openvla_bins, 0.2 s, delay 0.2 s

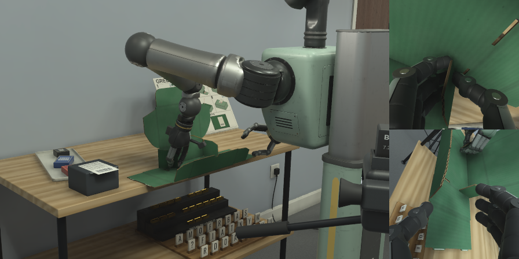R 217 56 1919, -89 40 -22, -44 -89 15, 59, tips 0 -39 145, 23 38 147, 0 38 147, -23 38 146. L -83 121 1783, -29 86 42, -37 31 -88, 0, tips 0 5 143, 23 -12 145, 0 -10 146, -23 -8 147. Base. Camera 1302, 1 -97 -22

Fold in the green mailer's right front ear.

129 128 127 127 129 127 121 128 128 128 128 128 128 128 128 128 128 128 128 128 128 128 128 128 128 0 128 128 128 128 128 128 128 128 128 128 128 128 128 128 128
